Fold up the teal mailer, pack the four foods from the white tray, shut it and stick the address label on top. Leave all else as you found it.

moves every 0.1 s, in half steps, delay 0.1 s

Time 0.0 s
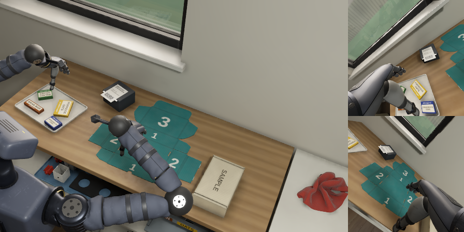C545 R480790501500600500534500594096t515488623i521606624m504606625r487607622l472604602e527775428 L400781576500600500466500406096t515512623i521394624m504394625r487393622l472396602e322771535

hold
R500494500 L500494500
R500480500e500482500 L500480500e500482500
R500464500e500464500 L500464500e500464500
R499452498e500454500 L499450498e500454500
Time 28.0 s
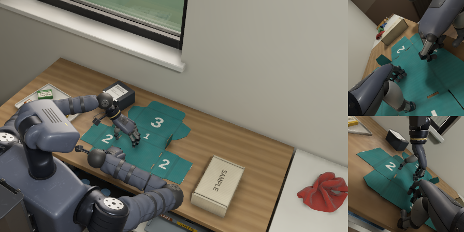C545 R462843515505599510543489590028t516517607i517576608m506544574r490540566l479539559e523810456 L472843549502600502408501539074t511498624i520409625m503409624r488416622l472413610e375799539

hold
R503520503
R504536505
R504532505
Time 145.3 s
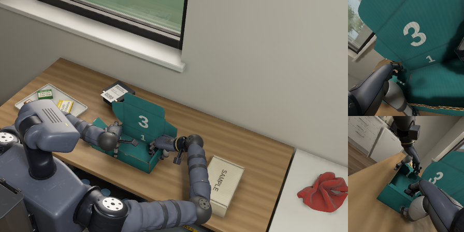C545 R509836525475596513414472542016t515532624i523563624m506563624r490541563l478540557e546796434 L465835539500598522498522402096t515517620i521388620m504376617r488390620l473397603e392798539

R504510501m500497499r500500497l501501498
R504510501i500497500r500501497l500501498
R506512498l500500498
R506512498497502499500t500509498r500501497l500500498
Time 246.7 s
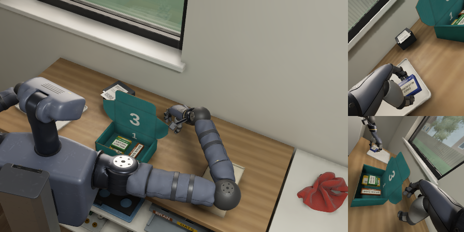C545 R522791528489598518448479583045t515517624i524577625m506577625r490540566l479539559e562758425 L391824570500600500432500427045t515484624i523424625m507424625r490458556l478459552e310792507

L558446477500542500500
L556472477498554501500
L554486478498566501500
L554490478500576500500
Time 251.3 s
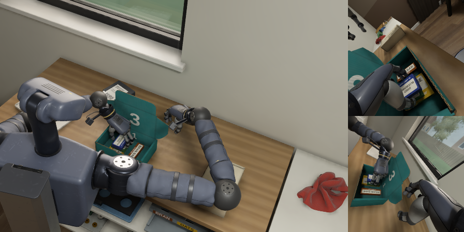C545 R522791528489598518448479583045t515517624i524577625m506577625r490540566l479539559e562758425 L468834542503600505409500542061t515491625i524415626m506416625r490460564l478460559e372803531

L497458499508500497500
L490436501511500496500t500499500i500501500
L480426504511500494500
L465428509507494496500t500498500m500501500
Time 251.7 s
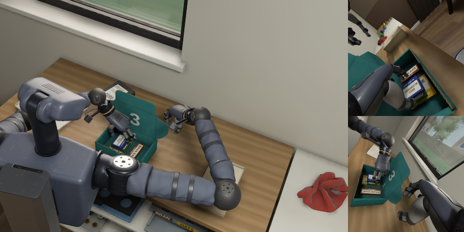C545 R522791528489598518448479583045t515517624i524577625m506577625r490540566l479539559e562758425 L467825542505599510409500542060t515491625i524416626m506416625r490460566l479461560e370799533

L449440512501488497500t500493500i500503500m500504500r500499498l500500499
L433452514495482497500t500499500i500501500m500501500r500499500l501500500
L418456514494474496500t500495500i500503500m500503500r500500499l500500499
L405460512494466494500t500501500i500501500m500501500r500500501l500500501
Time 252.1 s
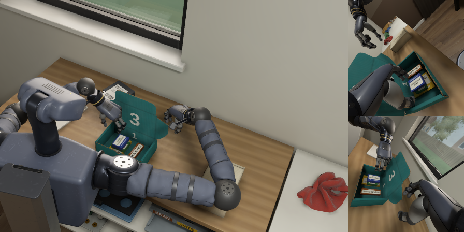C545 R522791528489598518448479583045t515517624i524577625m506577625r490540566l479539559e562758425 L455812544507599511405503532054t515487625i524418626m506418625r490459565l479461559e357796534

L395464514491462492500i500501500
L388466512491458492500t500498500i500501500m500501500
L384468513493456492500t500499500
L384474511492456490500t500498500i500501500m500502500
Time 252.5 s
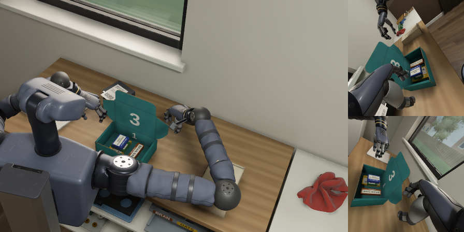C545 R522791528489598518448479583045t515517624i524577625m506577625r490540566l479539559e562758425 L432804547510599509400509503051t515486625i524419626m506420625r490460566l479461560e333795526

L385478508494456489500t500494499i500504499m500504499r500500498l500500498
L389480509495456491500t500499500i500501500m500501500r500501500l500500499e390466421
L398484508495458491500t500495500i500503500m500503500r500500499
L411488506497464491500t500499500i500501500m500501500r500500501
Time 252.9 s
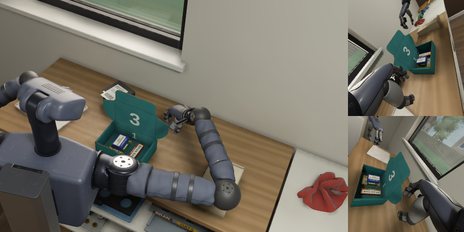C545 R522791528489598518448479583045t515517624i524577625m506577625r490540566l479539559e562758425 L408800549515599509406517470046t515483624i524422625m506422625r490460565l478461559e310789509

L423494504497470492500t500494499i500503499m500503499r500500499
L447496505498480494500t500502500i500501500m501500500r500500501l501500501
L476498504
L496500501500498500500i500499501
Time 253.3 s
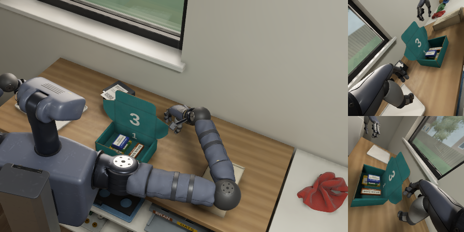C545 R522791528489598518448479583045t515517624i524577625m506577625r490540566l479539559e562758425 L394798550518598510414521453041t515480624i523424625m506424625r490460566l479461559e299781497

Lm500499500
hold
B496500497
B484500487
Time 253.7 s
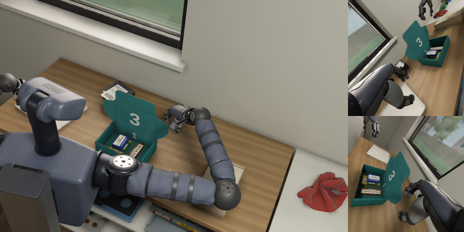C545 R522791528489598518448479583045t515517624i524577625m506577625r490540566l479539559e562758424 L395798551518598510414521453044t515483624i524423626m507423625r490460566l479461560e299781497

B468501472
R501496489 B455502458
L502492487 B449503452
L502496493 B449503455
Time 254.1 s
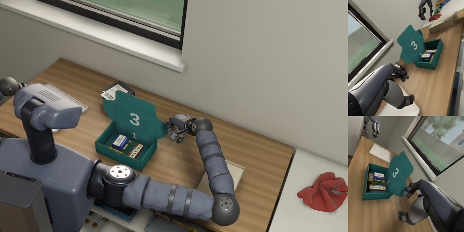C545 R527791506490598518455479587045t515517624i524577625m506577625r490541566l479539559e557758394 L401798538519598509411521460045t515483624i524423626m507423625r490460566l479461560e303782492

R499500503 B457502463
B471501476
B487501489
R501504510 L501504508
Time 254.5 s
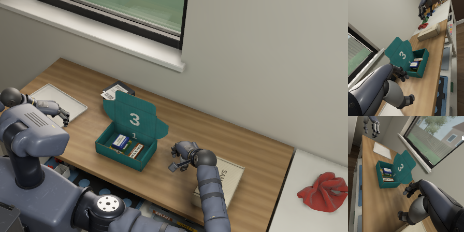C545 R529790479492598520463479591045t515517624i524577625m506577625r490541566l479539559e550758370 L407798523520598507407521469045t515483624i524423626m507423625r490460566l479461560e305782489

L501504508
hold
hold
hold
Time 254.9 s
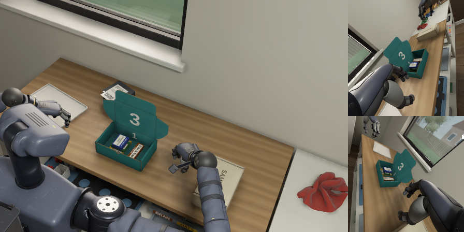C545 R529791480492598519463479591045t515517624i524577625m506577625r490541566l479539559e551758371 L408798525520598507407521468045t515483624i524423626m507423625r490460566l479461560e305781489

hold
hold
hold
hold
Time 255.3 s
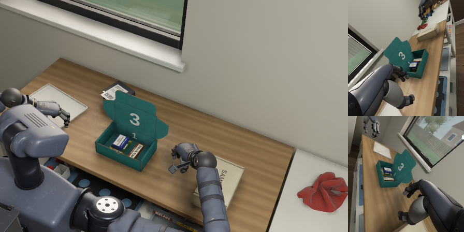C545 R529791480492598519463479591045t515517624i524577625m506577625r490541566l479539559e551758371 L407798524520598507407521468045t515483624i524423626m507423625r490460566l479461560e305781488

hold
R485502518503490501500t501503500i500499500m500499500 L520486508497492499500t500499500i500501500m500501500 B500500500
R468508538503478501500t501510499i500496499m500496499r500500498l500500499 L542470520495484497500m499500500
R459516554503470501500t500503500i500498500m500499500r500499500l501500500 L564460529493478498500t500495500i500503500m500502500r500500499l500500499
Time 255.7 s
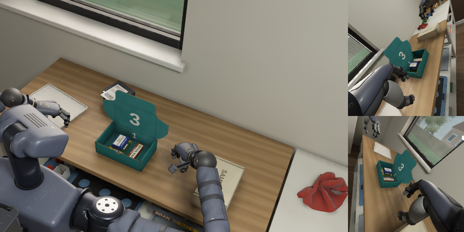C545 R527791482491598520459478588042t515519624i524576625m506576625r490540566l479539559e552759376 L410796525520598507409521465044t515482624i523424626m507423625r490460566l479461560e310784493

R454520559503466503500t501511498i500494499m500494499r500500498l500500498 L575456534491474499500t500498500m500503500r500499500l500501500
R451524562505464503500t500499500i500498500m500498500r500500501l500500501 L584450538491470497500t500497500i500503500m500502500r500500499l500500499
R447528564505462503500t500504500i500498500m500498500r500501500l500500501 L591446540490468495500t499500500m500502500r500500501l500500501
R448532566506462504500t501512497i499494499m500494498r500500498l500500499 L595448540490466495500t500497500i500503500r500501500l500499500
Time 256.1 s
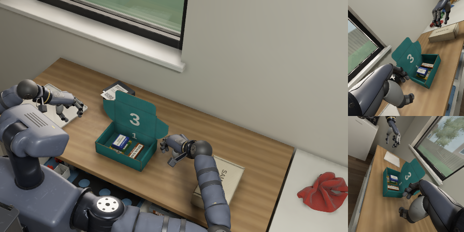C545 R517795495484597519438475575031t516526623i524572625m506572625r490540565l478539559e555765395 L426786533521598504418520446038t515479624i523427626m506426625r490460565l479461559e332786509

R449536569504464505500t500501501i500497501m500496501r500500501l501500500 L596454542492468494500t500501500i500501500m500499500l500500501
R455540568503466503500t499497501i500497501m500497501 L596460542492470494500t500496499i500503499m500502499r500500499l500500499
R458542564503468503500t499501500i500499500m500499500r500500501e481532595 L593468541492470496500t499500500i500501500m500499500r500499500l500501500
R466544557503474503500t500499501i500497500m500498500e478526581 L595474545491472497500t500496500i500502500m500502500l500500499
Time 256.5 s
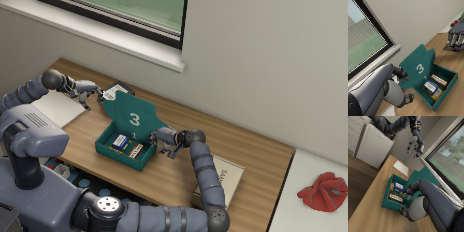C545 R506803509477596516422471555024t515528624i523568626m506567625r490540566l479539559e553773416 L447777541524597501434517427034t515477624i523430625m506427625r490460565l479461559e357781519

R475546551503480503500t500506499i500496499m500497499r500500499l500500499 L600478547487474498500t500500501i500499500r500500501l501500500
R488550542501486502500t500499501i501498500m500498501r500500501l500500501 L602482548484474501500t500498500i500501500m500501500
R501552534t500506498i500497499m500498499r500500499l499500500 L602486547482474502500t500501500i501500500m500502501
R506558525502498499500t501516495i499493498m500493498r500500497l500500498 L587490541482480502500
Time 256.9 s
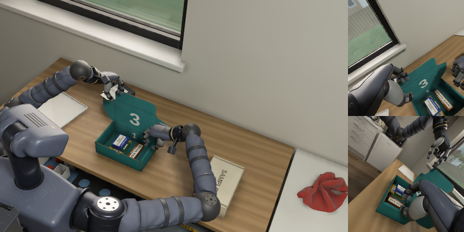C545 R502814520472595514415469544018t515531624i524564625m506565625r490540566l479539560e548779429 L468772551523597495449508414032t515476624i523430625m506428625r490460566l479461559e382771521

R506564519t500502500i500499500m500499500r499500500l501500500 L565492531485484501500m500502500
R504542511t501505499i500498500m500497500r500500499l501500499 L533496518
R501514504t499489503i501504502m500503502r500500502l500500501 Li499500500
Rl500500501 L497500503
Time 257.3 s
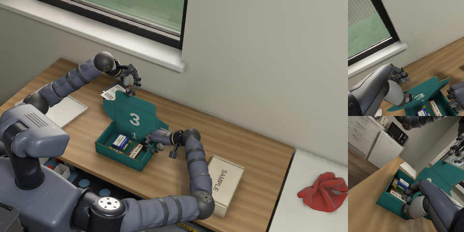C545 R503824523472595514415469543006t516539622i523561624m506561624r490540564l479539558e546783431 L481771556523597489458500409031t515477624i524430625m506430625r490460566l479461559e392766519

hold
hold
hold
R499514503 L499522503498500501500t500497500i500501500m500501500
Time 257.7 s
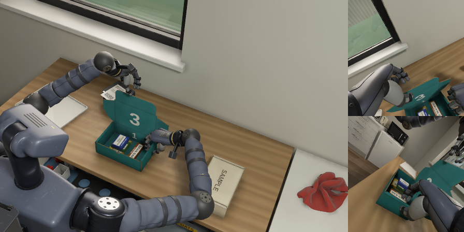C545 R503824523473595514415469543018t515530624i524564626m506563625r490540566l479539560e546783431 L480771556523597489458500409031t515477624i523430625m506430625r490460566l479461559e392766519

R497530503 L497542503496500501500t501492498i500504499m500504499r500500498l500500499
R499542503e495510504 L496554501t500497500i500501500m500501500r500500499l499500500
R501540502 L498548501t500493498i500504499m500503499r500500498l500500499
R503538497497500499500 L500532500t499499501i500503501m500504501r500500501l500500501
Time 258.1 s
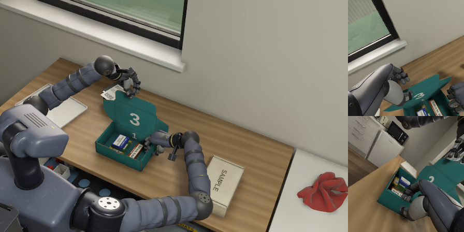C545 R502828524472595515415468542018t515530624i524564626m507564624r490540566l479539560e545785432 L479779556523597488458499409024t515472624i523432625m506433625r490460565l478461559e390772518

Lt500499501i500503501
R504536499m500500503 Lt500499501i500504500m500504500
Lt500497501i500506500m500505500
Rm500500504 Lt500496500i500506500m500505500
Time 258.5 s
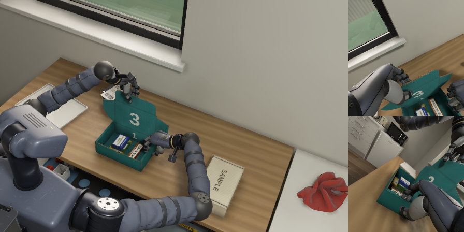C545 R502828524471594516416467542019t515530624i524564626m506564623r490540566l479539560e545785432 L479782556523597488458499409017t515469624i523437625m506438625r490460566l478461560e390773518

Ri499500499 Lt500495500i500505500m500505500
Lt500494500i500506500m500505500
Rm500500505 Lt500495500i500506500m500505500
Ri500499500 Lt500495500i500506500m500505500
